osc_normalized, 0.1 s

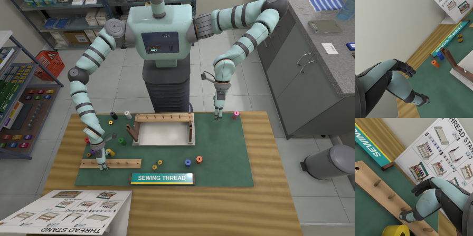R 647 -283 72, 0 0 -100, 100 1 0, 53, tips 13 6 105, 17 72 105, 3 73 105. L 454 269 267, 0 0 -100, -100 0 0, 61, tips 13 -3 105, 18 -76 105, 4 -76 105. Base. Camera 841 132 913, -47 -6 -88, -2 100 -5

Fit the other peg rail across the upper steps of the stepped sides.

[-0.004, -0.006, -0.055, 0.000, 0.000, 0.000, -0.33, 0.000, 0.000, 0.000, 0.000, 0.000, 0.000, 0.000, 0.000, 0.000, 0.000, 0.000, 0.000, 0.000, 0.000, 0.000, -0.53, 0.000, 0.000, 0.000, 0.000, 0.000, 0.000, 0.000, 0.000, 0.000, 0.000, 0.000, 0.000]
